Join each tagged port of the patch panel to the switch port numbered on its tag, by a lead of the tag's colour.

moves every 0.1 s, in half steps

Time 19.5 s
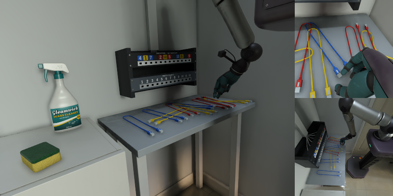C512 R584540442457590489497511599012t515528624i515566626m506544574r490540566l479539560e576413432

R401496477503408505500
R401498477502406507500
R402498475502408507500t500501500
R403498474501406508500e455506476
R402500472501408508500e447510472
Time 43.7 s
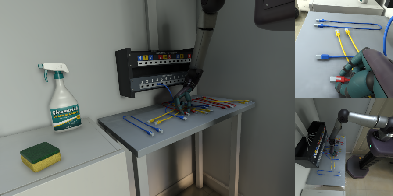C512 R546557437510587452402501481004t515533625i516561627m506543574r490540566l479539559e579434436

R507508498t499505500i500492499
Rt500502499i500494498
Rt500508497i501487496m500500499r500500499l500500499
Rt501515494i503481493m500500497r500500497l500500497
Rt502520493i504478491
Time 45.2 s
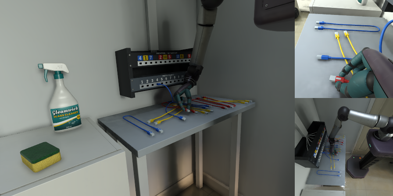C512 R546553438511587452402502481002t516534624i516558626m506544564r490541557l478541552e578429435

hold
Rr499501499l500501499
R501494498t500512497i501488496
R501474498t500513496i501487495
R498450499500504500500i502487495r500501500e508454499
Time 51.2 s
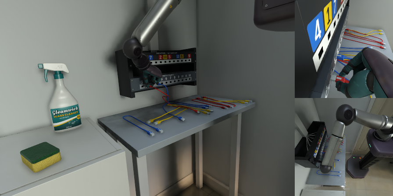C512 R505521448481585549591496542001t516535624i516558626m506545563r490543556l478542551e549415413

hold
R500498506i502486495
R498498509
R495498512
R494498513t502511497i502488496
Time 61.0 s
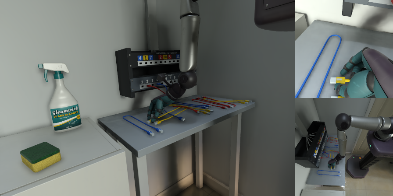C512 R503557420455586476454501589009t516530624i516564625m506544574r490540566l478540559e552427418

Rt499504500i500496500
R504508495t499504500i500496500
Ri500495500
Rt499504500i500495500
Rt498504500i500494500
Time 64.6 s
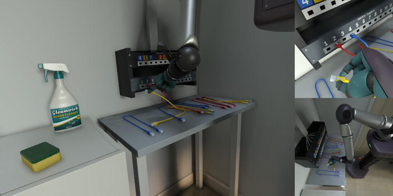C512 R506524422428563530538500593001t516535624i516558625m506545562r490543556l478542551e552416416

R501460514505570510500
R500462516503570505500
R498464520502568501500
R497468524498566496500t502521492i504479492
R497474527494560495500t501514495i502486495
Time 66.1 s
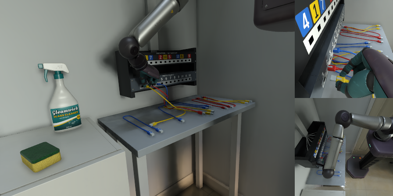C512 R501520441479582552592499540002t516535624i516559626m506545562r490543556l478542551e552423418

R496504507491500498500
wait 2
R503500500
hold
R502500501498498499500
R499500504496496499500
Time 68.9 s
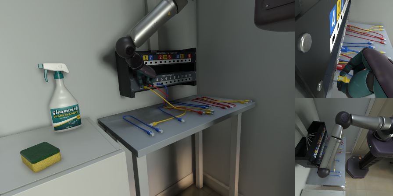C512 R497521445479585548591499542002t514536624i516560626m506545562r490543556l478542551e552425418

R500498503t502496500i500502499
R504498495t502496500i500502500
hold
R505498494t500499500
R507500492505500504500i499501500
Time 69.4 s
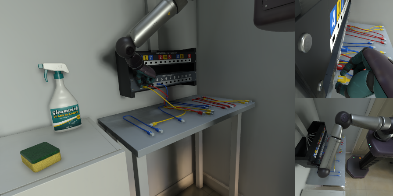C512 R497521445479585548591499542007t516532624i516563626m506545562r490543556l478542551e552425418

R509502489510498506500
R512504486516498509500
R512506484520496510500
R512506484520496510500
R512508484522496511500i500499500
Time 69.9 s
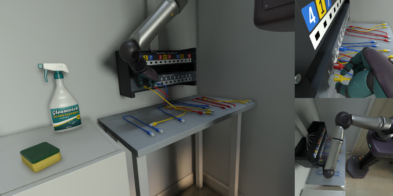C512 R499522442473578557590500544008t515532624i515564626m506545562r490543556l478542551e551425417

R513506485520496510500
R512506486516496509500
R508502491510498506500m500500501
Rm500500502r500499502l500500503
Rm500499507r500498506l501498505
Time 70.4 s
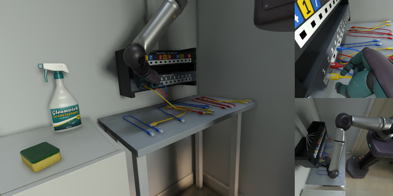C512 R500523441468571563589500545007t515532624i515563626m506545563r490542557l478542552e549425416

Rt500499501m500500505r500499505l500499504
Rm500497505l501497504
Rt500504501i501494500m500499507r500499506l500498504
Rt500506500
Rt500506500i501493500
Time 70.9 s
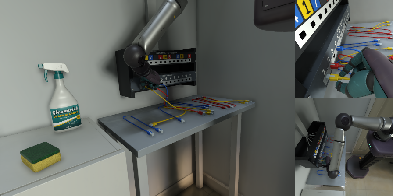C512 R500523441468571563589500545002t515534625i516560626m507543573r490540565l478539559e549425416

Rt500506500i501493500
Rt500505500i500499500
Rt500506498i501492497
Rt502519493i504478492m500500498r500500498l501501498
Rt503529488i505470487m500500497r500500497
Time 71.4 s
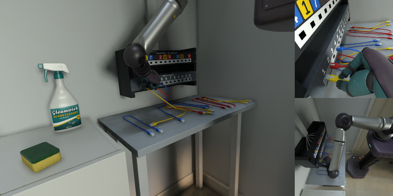C512 R500523440468571563589500545000t515537625i516553626m507543573r490540565l479539558e549425416

R499498502t504533485i507469484m500500497l501501497
R493496508i506470484m500500497r500500497
R488496514m500500497r500500497l501500498
R484496518m500500497r500500497l500500498
R482494524m500500497r500500497l500500498
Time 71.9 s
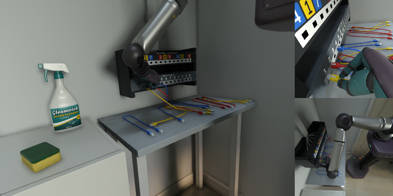C512 R499522441469571563589500545000t513540624i516555627m507543569r490540561l479540555e549426415

R478494528
R475494531m500500497r500501497l500501498
R472496534
R474498533t506528487i507466483m500500497l500501498
R478498528m500501498r499501498
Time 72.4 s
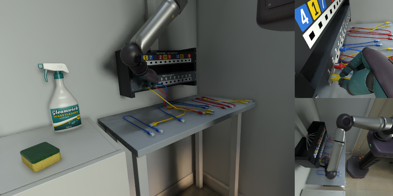C512 R498522442470572563590499544000t512543624i516557627m507543565r490541558l478541552e548426415

R482500524t505524489i506468485r500501499
R491502516t504509495i503482493m500500502r500499502l501499502
R500504506t503493500i500499498m500499507r500499506l501498505
R510504498t503487501i500505498m500499505l500499504e506504508
R511504494t503487501i500506498m500500503r500500504l500499503e509500508
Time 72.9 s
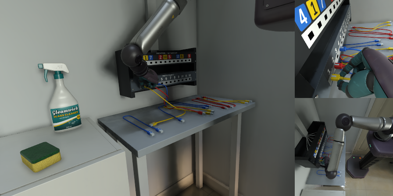C512 R498522442469571563590500544002t514535624i516560625m507543569r490540562l479539556e549426415

R511502494t502488501i499506499m500500502r500500502l500500502
Rt500497501r500500502
Rt500501500i500501500m500500502r500500502l500500502
Ri500499501m500500502r500500502
Rm499500502r500500502l500500502
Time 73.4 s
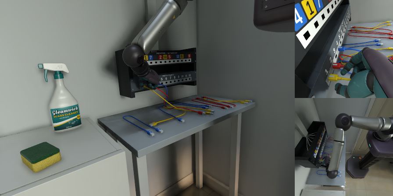C512 R499522441468571563589500545009t515530624i515564625m507543572r490540565l478539559e549426416

Rm499500502
hold
R507488492
R514470481
R522454466502490501500
R525450453502474501500
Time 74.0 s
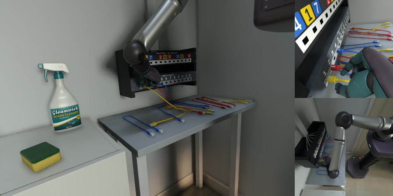C512 R500519439467571563589500546008t515530624i515564626m506543574r490540566l478539560e550423416

R524458449505454504500
R517476451505440504500
R513492455506432505500t500498500i500502499
R507504458505426504500
R504510459503422505500i500502500
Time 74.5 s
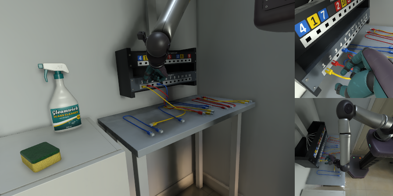C512 R502514429444568547564500576010t515529624i516564625m506543574r490540566l478539560e554412417

R503512460502418504500e526478515
R503514460502416504500
R500516463502414504500
R499518462500412503500
R496520462500410503500
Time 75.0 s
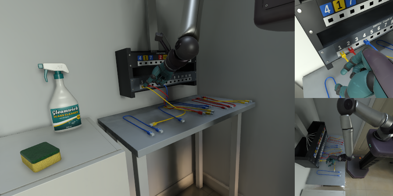C512 R501517420425565509512500599011t515528624i516566626m506543574r490540566l478539560e560408420

R495522463499410502500
R494524465499408502500
R491524468500408500500
R491526471501408498500
R491526471503410497500
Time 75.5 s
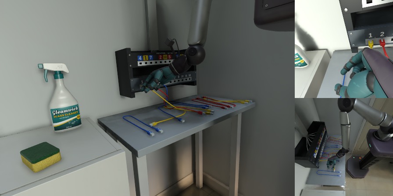C512 R499522411433564462451500587011t515528624i516566626m506543574r490540566l478539560e569408427

R490528472504410495500e536524526
R487528475507410495500e495520503
R486530477510410495500e456520483
R486532474510412495500e428522466
R487534472511412494500
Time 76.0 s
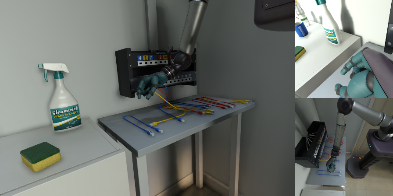C512 R497528405468568434410500543011t515528624i516566626m506543574r490540566l478539560e568412427

R488534468514414493500
R490534469518416495500
R490534469521422497500
R491534471523426501500
R493534472523432504500
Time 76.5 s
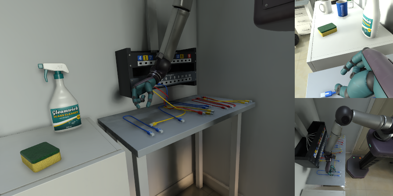C512 R496536399508576436401501488011t515528624i516566626m506543574r490540566l478539560e551419416

R494536473522436506500
R497540473519442506500
R500548473517450505500e467548468
R503554476513462506500e474552475
R507554480e486550488
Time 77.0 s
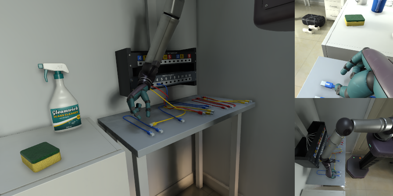C512 R495544395527584452412501453011t515528624i516566626m506543574r490540566l478539560e542428408

R508544485e494540495
R507526492
hold
hold
hold
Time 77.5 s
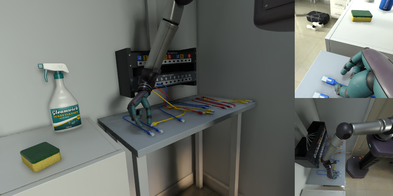C512 R496551393528585456415501447011t515528624i516566626m506543574r490540566l478539560e541433408

hold
R512504484i500499500
R521512470501500498500
R525520466
R521526473
R515526483
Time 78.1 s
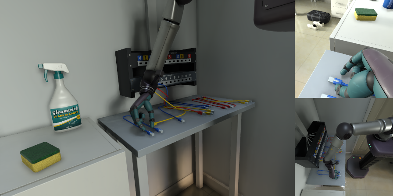C512 R499554388529585457415502447011t515528624i516565626m506543574r490540566l478539560e541433407

R508524491
R504518495
R503514497
R503510500
R506508500500498500500i499501500
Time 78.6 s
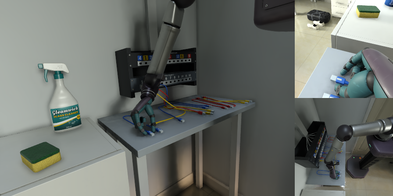C512 R500557387528585456415501447010t516528624i516564625m506543574r490540566l478539560e541436407

R506508500t499504500i499496500
hold
Rt499505500
Rt499505500i500494500
hold
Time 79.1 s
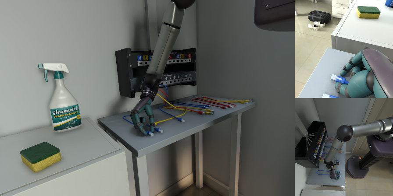C512 R499557387528585456416501447005t516532624i516562626m506543574r490540566l478539560e541436407

Rt499504500i500493500
Rt499500500i500492499
Rt500505498i501492497
Rt501512496i502486495m500500498r500500497l501500498
Rt501520493i503481492m501500497
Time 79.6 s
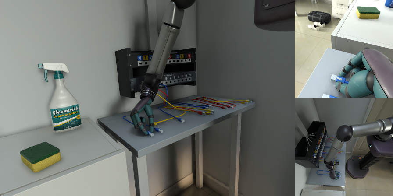C512 R499557387528585456415500447002t516534624i516558626m506543573r490540566l478539559e541436407

Rt501520493i503480492r500500497l501501497
R507502501m500500497r500500497l501500497
R506496502m500500497r500500497
R505488504m500500497r500500497l500500498
R502480504
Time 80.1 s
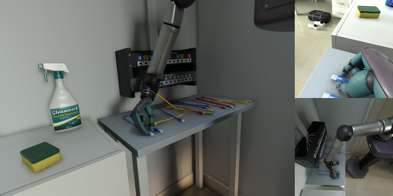C512 R500556388529585456416501447001t515535624i516558626m506544569r490540561l479539555e541436407

R500476503t502516494i503483493m500500497r500500497l500500498
R500476503t501510497i502488496m500500497l500501498
Rt501508498i502490497m500500497r500501497l500501498
R502490501m500500497l500501498
Rt501509497m500501498
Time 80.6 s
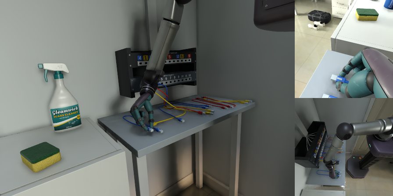C512 R499553388529585457415502447002t515534624i516558626m507544565r491541557l479541552e541432407

Rt501510497m500501498r499501499l500501499
hold
hold
R503474500498500499500t502512497i501488496r500502499
R505448504494504498500e508462507
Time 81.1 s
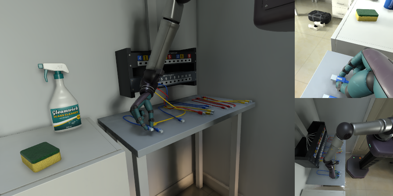C512 R499552388529585456416502447002t515534624i516558626m507545563r490542556l478542551e541432406

R512430516488518495500t502512496e524446524
R525428530485536492500
R534438540484550494500
R540450546486558495500
R543462551487564497500
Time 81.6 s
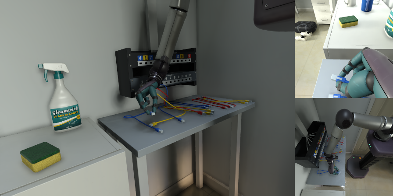C512 R503539393520580443405501468002t516535624i516558626m507545563r490543556l478542551e548420414

R544470552489566498500
R547474552487568499500e588472564
R547474552486568501500e596474563
R550476552487570502500
R550476552487570502500
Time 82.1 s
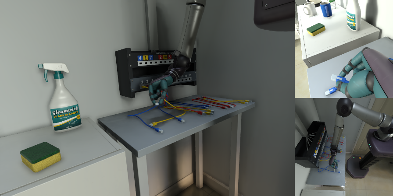C512 R511533405488574433402501519001t516535624i516558626m507545563r490543556l478542551e566413426

R550478552489572504500
R550480552489572504500
R550480552489574506500
R549480551491574508500
R549480551493574508500
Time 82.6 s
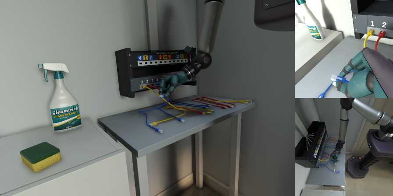C512 R519529416453567443424501564001t516535624i516558626m507545563r490543556l478542551e586411435

R548480548493574508500
R547480549495574506500
R547480549496574505500
R547480549498574506500
R546480548499574504500t502514495i503485494
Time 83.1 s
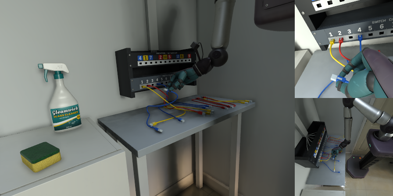C512 R527525427428563472465501594001t516535624i516558626m507545563r490543556l478542551e596412437

R544478547500576503500t502517494i503482493
R543478548500576503500t502519493i503480492
R540478548500576500500t503522492i504478491
R539480550500574500500t503524491i505476490
R536480547500572497500t503525490i505475489
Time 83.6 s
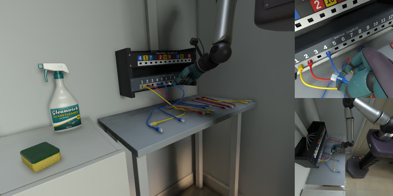C512 R535520439423562512516501599001t516536624i516558626m507545563r490543556l478542551e597413438

R533480548500570497500
R530480545500568494500t503524490
R527480545498566493500
R524482542495562493500
R521482543495558493500
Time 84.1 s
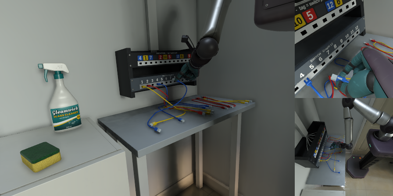C512 R541517450438565544558500582001t516536624i516558626m507545563r490543556l478542551e595414438

R518486543494554492500t502517494i503481493
R515488543492550491500t501511497i502488496
R510492543488544489500
R506496542486540488500
R500502543482530487500
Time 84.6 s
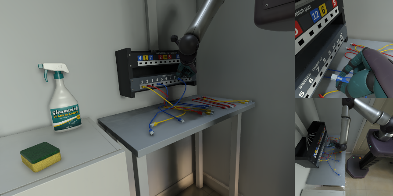C512 R543515459460572556581500559002t516535624i516558626m507545563r490543556l478542551e593413437

R494510540479522487500
R488514538478514486500
R484518534478508486500
R482518529478502486500
R485518526479500487500
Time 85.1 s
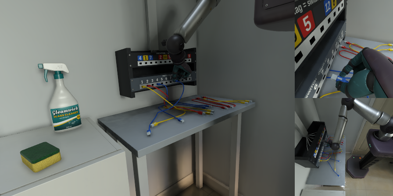C512 R541519466472584547585500552002t516535625i516558626m507545563r490543556l478542551e592414437

R490512518
R496506510491500495500
hold
hold
hold
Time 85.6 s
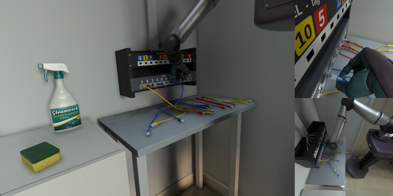C512 R540520468475587542585500552002t516535625i516558626m507545563r490543556l478542551e592415437

hold
R501498498
hold
hold
hold
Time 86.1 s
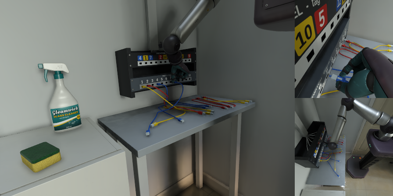C512 R540520468474587542585500552002t516535625i516558626m507545563r490543556l478542551e592415437

hold
hold
hold
R500500503502496501500
R499502504500492500500
